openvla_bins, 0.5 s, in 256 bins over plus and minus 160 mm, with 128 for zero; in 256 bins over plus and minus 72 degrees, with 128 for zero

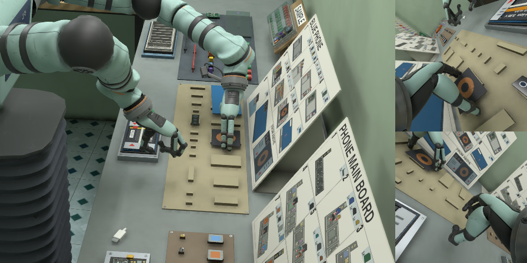R -78 54 1452, -6 85 52, 98 16 -15, 26, tips 13 13 91, 13 66 92, 5 37 63. L 69 10 1616, -5 86 50, 4 -50 86, 81, tips 13 9 103, 18 -87 105, 4 -89 105. Base. Camera 853, 5 -86 -52

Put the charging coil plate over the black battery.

128 128 128 128 128 128 83 128 128 128 128 128 128 128 128 128 128 129 128 128 128 128 231 128 123 128 128 133 128 128 132 128 128 128 128
